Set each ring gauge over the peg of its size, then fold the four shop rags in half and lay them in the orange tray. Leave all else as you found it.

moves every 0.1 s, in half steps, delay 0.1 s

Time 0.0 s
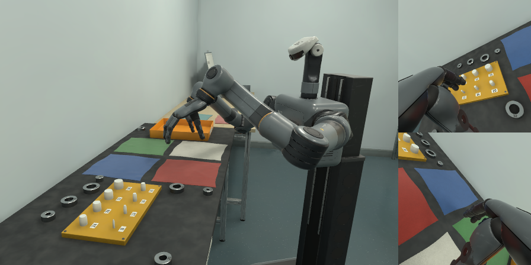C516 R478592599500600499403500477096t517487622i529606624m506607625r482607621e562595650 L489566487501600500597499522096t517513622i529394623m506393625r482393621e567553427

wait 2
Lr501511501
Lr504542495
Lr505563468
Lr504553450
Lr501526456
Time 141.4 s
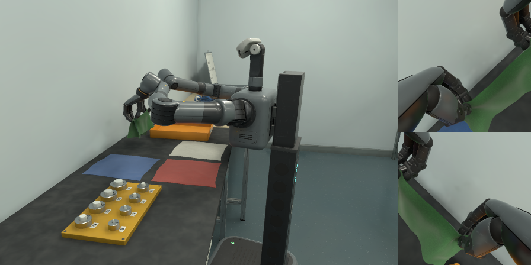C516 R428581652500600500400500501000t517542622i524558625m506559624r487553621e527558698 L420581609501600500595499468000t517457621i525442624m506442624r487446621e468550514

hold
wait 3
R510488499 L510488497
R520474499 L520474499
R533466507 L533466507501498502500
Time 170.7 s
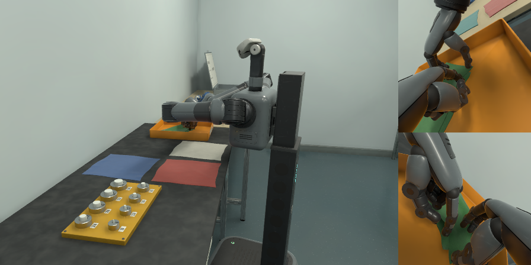C516 R484617714481598498402481489046t516515624i526577624m506578625r485578621e600543712 L487620690500600500525500403000t535423594i530390621m506460565r487462559e470564578

Rt501498500
hold
hold
R502504499 L499486498
Rt502499500 L498470494
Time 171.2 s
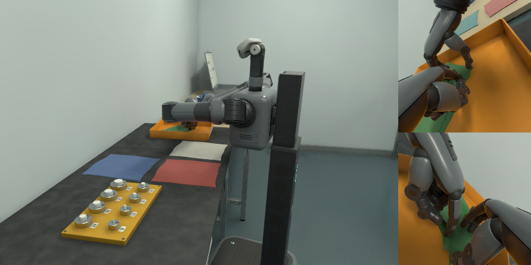C516 R485617713481598498402481489046t516515623i526577624m506578625r485578621e600543712 L487620690500600500525500403000t535423594i530390621m506460565r487462559e470564578

R500500500 L498454492
R500498500 L497444490500498500500
Rt501500500 L494444487500496500500
R500498500501502498500t499501500 L487452485500490500500
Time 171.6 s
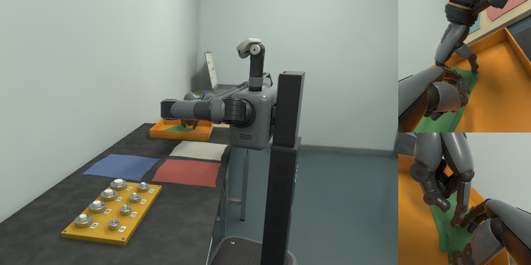C516 R485617713482598498402481489047t518514623i526577624m506578625r485578621e600542712 L487611688500600501526501403000t535423594i530390621m506460565r487462559e468560576

R498498501500504494500t499502500 L486464485499482498500
R498498501500504492500 L484476486498476499500
R498500501500504492500 L482482486498474501500
R498502501502504491500 L479482485500474500500e495484495
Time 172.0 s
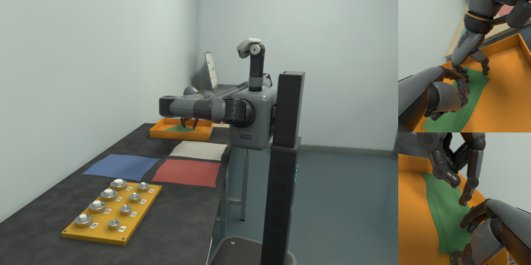C516 R484617713485599498401485492045t517515623i526577624m506578625r485578621e600543713 L483603685501600500537500407000t535423594i530390621m506460565r487462559e467557574

R498502501502504491500 L479482483500474500500
R496502501501506489500 L477482484500474500500
R496502499499506490500 L479484483498474501500
R496502501500504492500 L479484483498474501500
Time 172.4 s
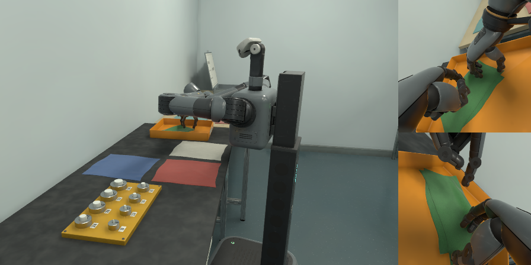C516 R484617714492600499400492495045t517516623i526577624m506578625r485578621e598546714 L479599682501600501555500417000t535423594i530390621m506460565r487462559e466554572

R498502501500504492500 L479484485500474500500
R498500499502504491500 L477482484500472500500
R498502499501504489500 L477482484498472501500
R498502501499504490500 L479482483498474501500
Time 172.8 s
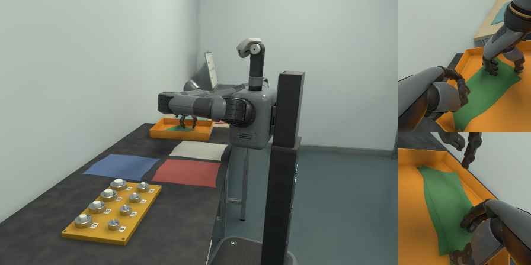C516 R484618714499600499400499498045t517516623i526577624m506578625r485578621e596550715 L474596678501600500571500430000t535423594i530390621m506460565r487462559e466552572

R498502501500504492500 L479484485500474500500
R498502501502506491500 L479484485500474500500
R498502499502506491500m500499500 L481484484498474501500e503482503
R498504501500504492500 L482486486498478501500
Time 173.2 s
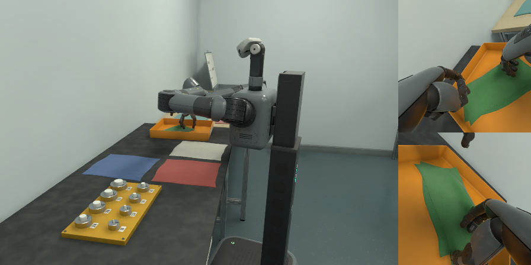C516 R483618714506600500400506502045t517516623i526577624m506578624r485578621e594553716 L469592675500600500584500445000t535423594i530390621m506460565r487462559e466551572

R498504501500502492500 L485488490500482500500
R498506501i500501500 L490492493500488500500
hold
R502506501499502498500i500503501
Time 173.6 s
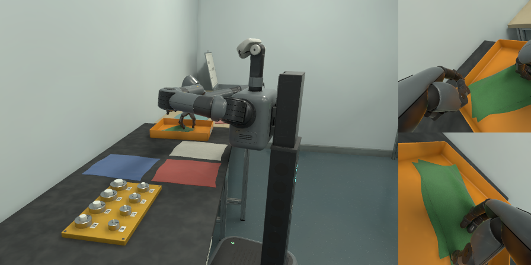C516 R483618714511599500401511504044t517516623i526576624m506577624r485578621e591555716 L466589672500600500590500457000t535423594i530390621m506460565r487462559e467548572

Rm500501500
R501506502499500498500
hold
Ri500503500
Ri500504500
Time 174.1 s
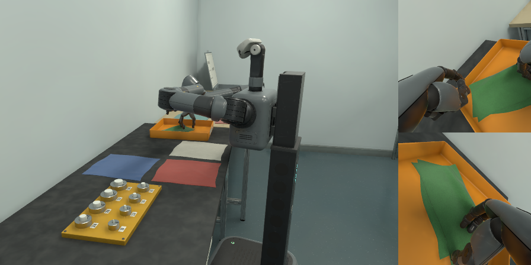C516 R483618714511599499401511504044t517516623i526576625m506577624r485578621e591555716 L466589672500600500591500457000t535423594i530390621m506460565r487462559e467548572

R497508503499498498500
R491508507499496498500m500501501
R484508511499494498500i500504501e482508503
R481508514499490498500e478512504
R479508514499490498500i500504501
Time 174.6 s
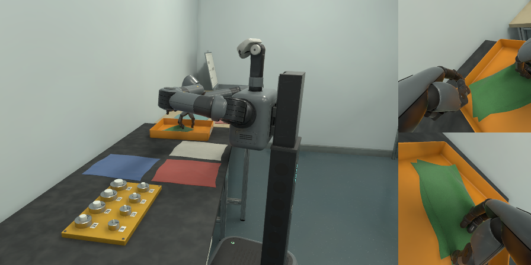C516 R481618715511599500401511501044t517516623i526577624m506577624r485578621e589557717 L466589672500600500590500457000t535423594i530390621m506460565r487462559e467548572

R478508512499490498500
R478508512499490498500i500504500
R478508512501490498500
R479510514501490498500m500502500
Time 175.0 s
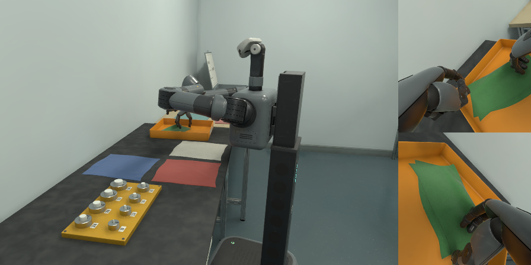C516 R476618717511599500401511494045t517516623i526577625m506577625r485578621e584560717 L466589672500600500590500457000t535423594i530390621m506460565r487462559e467548572

R478510512499490498500 L498500501
R480510512499492498500
R482510511499492498500
R486510510499494498500
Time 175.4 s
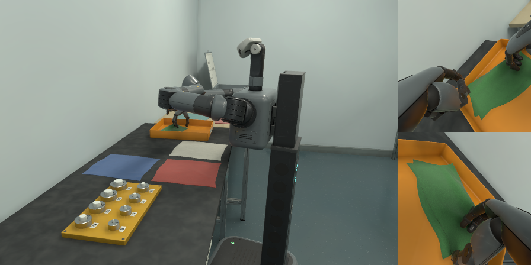C516 R472618720512599501402512487045t517516623i526577625m506578624r485578621e579564718 L466589672500600500590500457000t535423594i530390621m506460565r487462559e467548572

R490510507501496498500
hold
hold
R501510502499500498500
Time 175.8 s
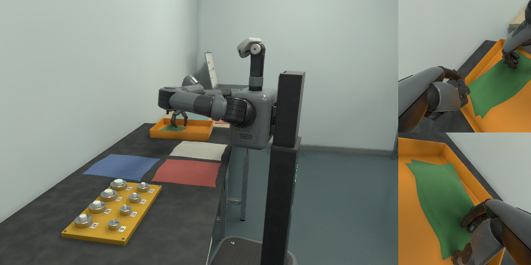C516 R469618721512599502402512483045t517516623i526577625m506578624r485578621e576565717 L466589672500600500590500457000t535423594i530390621m506460565r487462559e467548572

Rm500501501
hold
Ri500504501
Lt500507508m500501504r500501501
Lt497527523i500502502m500500523r501503514
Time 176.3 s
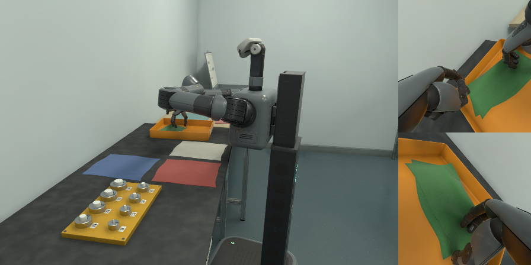C516 R469618721512599502402512483045t517516623i526577625m506578625r485578621e576565717 L466589672500600500590500457000t535423594i530390621m506460565r487462559e467548572

R501510502 Lt489564531i500503502m500473552r500490545
Lt486575522i500504503m500440555r497453560
Lt486560508r495436547
Lt490537496m500461510r495440519
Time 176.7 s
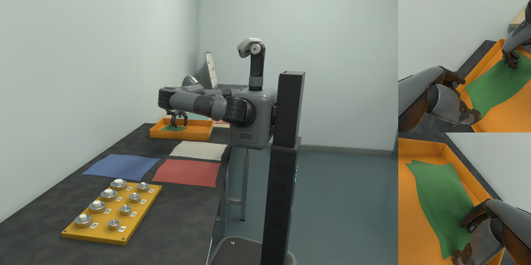C516 R469618721512599502402512483045t517516623i526578625m506578625r485578621e576565717 L466589672500600500590500457062t524487627i529392623m506424623r486441615e467548572

Lt495518495m500480499
Lr499486498
Lt499504499
hold
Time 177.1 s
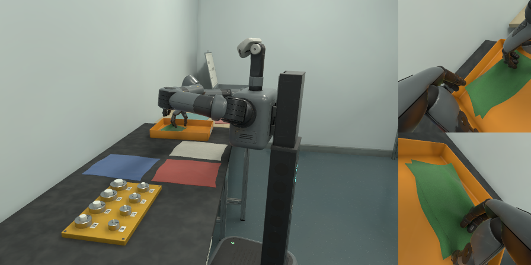C516 R469618721512599502402512483045t517516623i526578625m506578625r485578621e576565717 L466589672500600500590500457096t517512622i529396624m506394625r482395622e467548572

R501508502i500503500m500500499 L498502501
R501492502 L497502488
R499470498t500498500i501505499m500502499r500502500 L493502473
R493450483499504502500m500502500 L486500458500498500500
R488440466498508507500t500497501i500501500m500503501r500503500 L482500449502496499500
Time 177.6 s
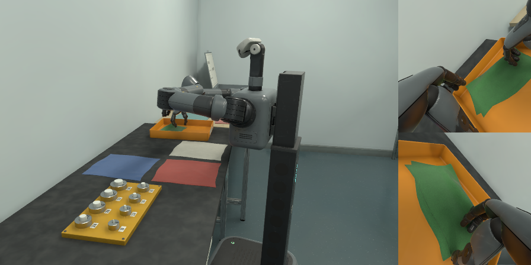C516 R469615721512599502402512483047t517516623i527581625m506578624r485578621e576564718 L465590669500600500590500457096t517513622i529396624m506393625r482393622e466548569

R486442456499510511500t500496500i500501500m500504500r500504500 L479502446502496499500
R483448453499510511500m500502500r500503500 L477504446502496499500
R481460447497510511500t500495500i500504500m500505500r500505500 L474504445
R477468440496508509500t500498500i500501500m500502500r500502500 L471506442499496498500
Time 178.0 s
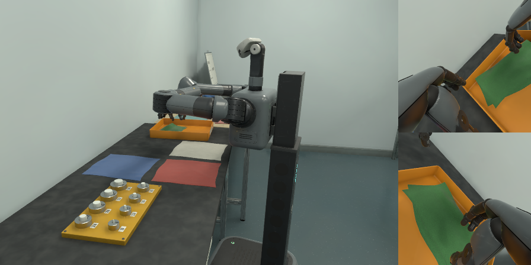C516 R466602711505600499401505491054t517511624i527583624m506582624r484582621e577561718 L460590657500600502592500460096t517513622i529396624m506393625r482393621e462550554

R474480428497506505500t500494500i500505500m500506500r499506500 L469506432499496498500e495498429
R471490419499506502500t500498500i500501500m500502500r500502500 L468506422500496500500
R468498413t500494500i501506500m500506500r499506500 L464506416
R468500413500504500500t500498500i500502500m500501500r500501500e446514492 L465506418502498499500
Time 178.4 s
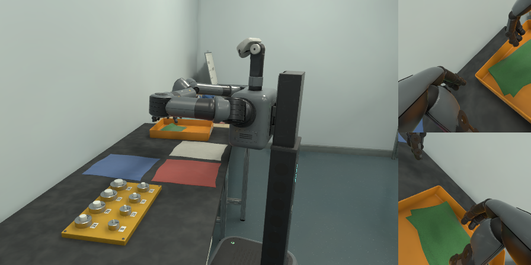C516 R461598698501600498400501495063t517507624i527586625m506587624r484587621e572562717 L454591643501600502593500462096t517513622i529396624m506393625r482393621e461550542

R468500413498504501500t500493500i501506500m500506500r499506500 L465506420
R470500415498504501500t500498500i500502500m500502500r500502500 L467506420500498500500
R470502415498504501500t500493500i501506500m500507500r499507500 L468504422500496500500e526488422
R468500415498504501500t500498500i500502500m500502500r500502500 L467504420
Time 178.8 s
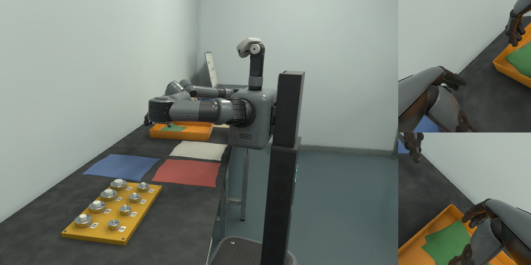C516 R454598679501600497400501498073t517502624i528591625m506591624r483592621e560566715 L447592626501600503593501464096t517513622i529396624m506393625r482393621e464551523

R468500415500504500500t500493500i501506500m500506500r499506500 L465504420499498498500
R468500413500504500500t500498500i500502500m500502500r500502500 L465506420499496498500
R470500413498504501500t500494500i501506500m500506500r499506500 L465506420
R470500415498504501500t500498500i500503500m500503500r500503500 L467506420500498500500
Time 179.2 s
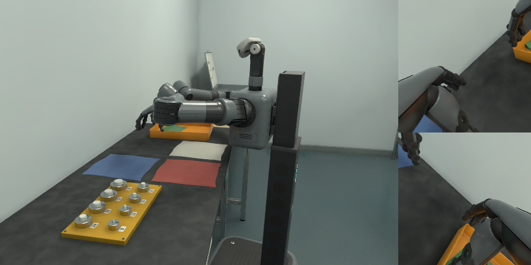C516 R446598658502600496400502502084t517496624i528597625m506597625r483597621e543571708 L438594606501600504594500466096t517513622i529396624m506393625r482393621e475548503

R470500415498504501500t500494499i500505500m500507500r499506500 L467504418500498500500
R468500415498504501500t500498500i500502500m500503500r500502500 L467504420500496500500
R468502413499504502500t500495498i500505499m500506500r499506500e441498452 L465504420
R468502415501504502500t500499500i500501500m500501500r500502500 L465506420502498499500
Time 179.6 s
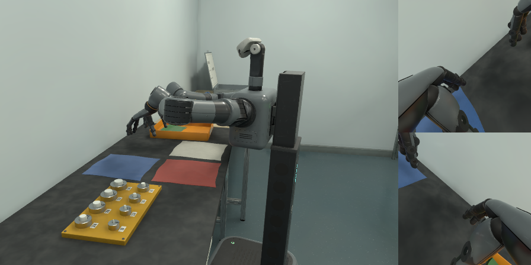C516 R440598641502600495400502505094t516491623i529602625m506603625r482602621e532572700 L432595591501600504595500468096t517513622i529396624m506393625r482393621e483544493

R470504415500504500500t501496499i500504499m500504500r500504500 L468510422502498499500
R470508415498504501500 L468512424500496500500
R470512415498504501500 L469514426
R469516417499504502500t500499500 L467518426500498500500
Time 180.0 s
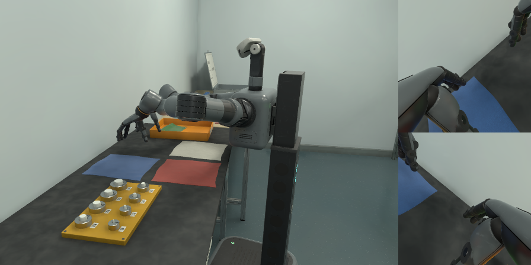C516 R433599623502600495400502508096t517488622i529605624m506606625r482606621e520571688 L425597574502600505595500470096t517513622i529396624m506393625r482393621e494539486

R469516417 L470520428502498499500
R470516415499502502500e464492429 L470518428
R471516417498504501500e467488426 L470516428500498500500
R471516417498504501500 L470518428500496500500
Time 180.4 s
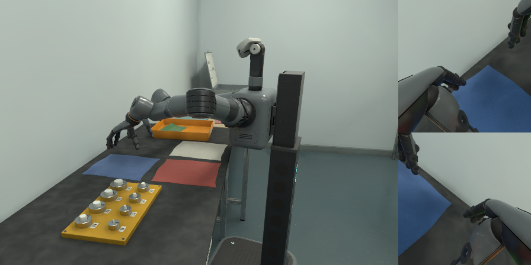C516 R425603602501600494401502511096t517487622i529605624m506607625r482607621e509570668 L417601556502600506596500471096t517513622i529396624m506393625r482393621e503535482

R472516421 L473518431
R473514426499502502500 L474514437
R480510443499504502500 L480512450500498500500
R485506463 L487508466
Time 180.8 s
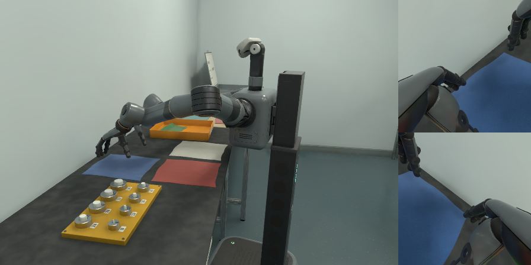C516 R419607585501600494401502513096t517487622i529605624m506607625r482607621e505569652 L411605542502600506596500473096t517513622i529396624m506393625r482393621e506534481

R493504481 L493504483
hold
hold
hold
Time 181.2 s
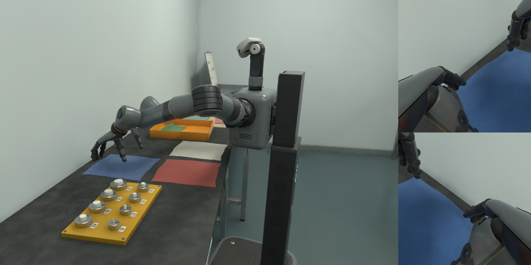C516 R418607582500600493401501514096t517487622i529605624m506607625r482607621e505569648 L410606538502600506596500473096t517513622i529396624m506393625r482393621e506534481

R500500500
hold
hold
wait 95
R500506500 L502506499
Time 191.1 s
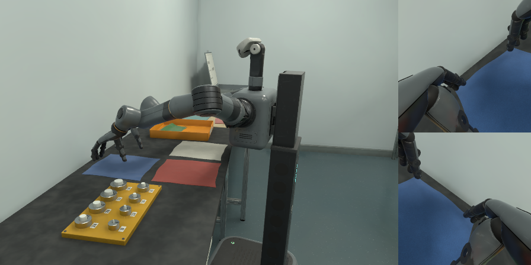C516 R418607582500600493401501514096t517487622i529605624m506607625r482607621e505569649 L410606538502600506596500473096t517513622i529396624m506393625r482393621e506534481

R500512500 L502514499
R500518500 L501522502
R502522499 L499526502
R502524499 L499530502
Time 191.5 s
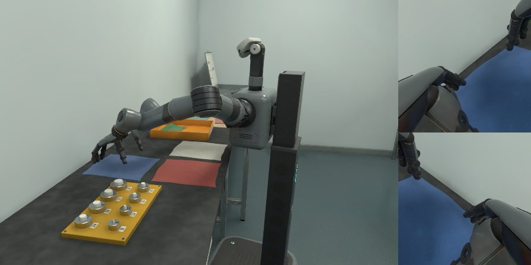C516 R418610582500600493401501514096t517487622i529605624m506607625r482607621e505570649 L410609538502600506596500473096t517513622i529396624m506393625r482393621e505534481

R502526499 L501530502
R502526499 L501530502502500499500
R502524499499500502500 L501528502
R501524502e502506506 L501528502
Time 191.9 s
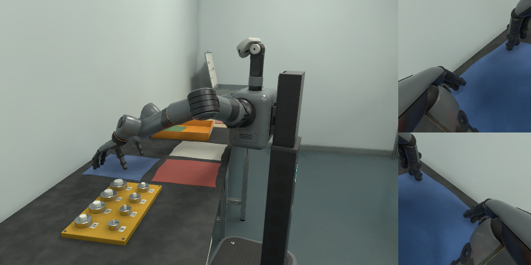C516 R418616581500600493401501514096t517487622i529605624m506607625r482607621e506573648 L410616539502600507596500473096t517513622i529396624m506393625r482393621e503536481

R501522502 L500524500
R500518500 L500520500
R500514500 L500514500
hold
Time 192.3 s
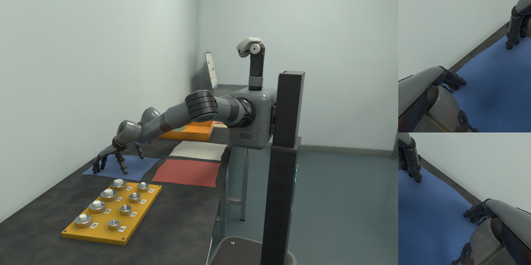C516 R418620582498600493401499514096t517487622i529605624m506607624r482607621e506574649 L410620539502600507596500473096t517513622i529396624m506393624r482393621e502539482

L500506500
hold
hold
hold
hold
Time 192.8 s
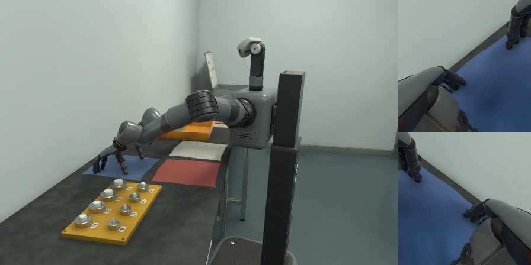C516 R418620582498600493401499514096t517487622i529605624m506607624r482607621e506574649 L410620539501600507596501473096t517513622i529396624m506392624r482393621e502539481

hold
Lm500501501
hold
hold
hold
hold
Rm500499501
hold
Lm500501500
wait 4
Rm500500501 Lm500502501
hold
hold
hold
R496508501t500502501i500499501m500497501r500498500 L496504501t500499500i500501500m500501500r500503500
R494508502t500504501i500497501m500497500 L494504502t500494502i500503501m500502500r501507500
R492508502t500508502i500499500m500500499r501494500 L492506502t500498501i500501501m500502500r500501500
R492510502t500513503i500497501m500499500 L492506502t500494502i500502500m500505500r500503499
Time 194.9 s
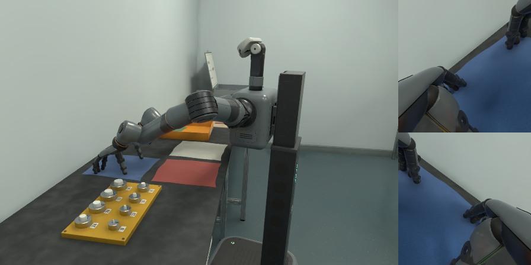C516 R418620582497600493401498514096t517489622i529603624m506605625r482605621e506574649 L409620539501600507596501473096t517511623i528400625m506394624r482398622e501539482

R492508502t500504501i500496500m500497500 L492504500t500496501m500505500r500502499
R492508502t500503501i500495501r500495500 L492506500t500488503i500504501m500503501r500505500
R492510502t500512503i499491502m500495501 L492506500t500479503i499509502m500505501
R493508504t500524503i499486502m500493501r500496500 L492506500t500470502i499514502m500508501r500504500
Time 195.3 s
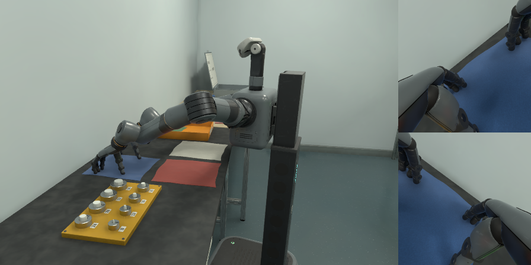C516 R417620582498600493401499514089t517494624i528599625m506602624r483598621e506574648 L408620539501600507596501473088t517505624i528402626m506399625r483401621e500540482

R491508505t500527503i499486502m500492501 L492506500t501474501
R488510503 L490508501500500500500i500507500
R488512503t501518500i500495500m500493500r500498500 L488508501t501483498i500504499m500504500r500502500
R488512503t501515499e498490501 L488510501i500503500m500503500r500502500
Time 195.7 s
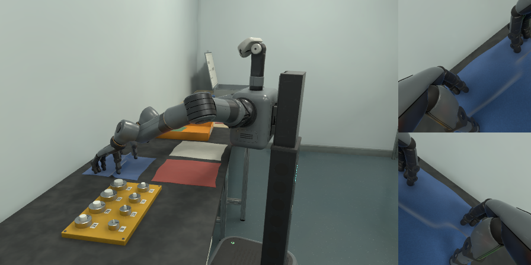C516 R416619582499600493401500513063t516511627i527584627m506596625r483596621e506573647 L408620539502600507596500473062t517489626i527416627m506406625r483404621e500540482

R488512503i500498499r500498500 L485510500t501485497i500503499m500504499r500503500
R487512504t501514498i500498499m500496500r500497500 L485510500t501485497i500505499m500505499r500505500
R487512504t501513498i500497499m500496500r500497500 L488508501t501482495i499511497m500511499r501507500
R487512506t501514497i500496499m500496500r500496500e498492501 L488508501t501483495i499513497m500516499r501511500
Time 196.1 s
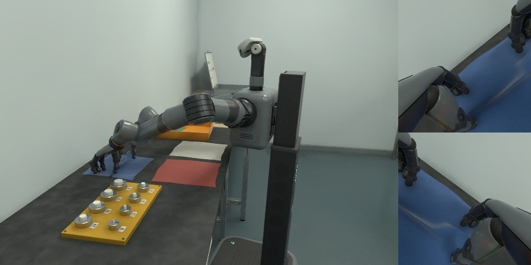C516 R415619582499600492401500513054t517515626i527581626m506591625r483593621e506572646 L406620539502600507596500473046t517478624i526421626m506410624r483409621e499541482

Rt501517495i500492498m500491499r501493500 Lt500493498i499508498r501515500
Rt501514496r501490500 Lt500503501m500511500r501516500
Rt501511497i499489498m500485500r501487500 Lt499506502i500499501m500507500r501513500
Rt500500499i500495499m500488500r501484500 Lt499507502
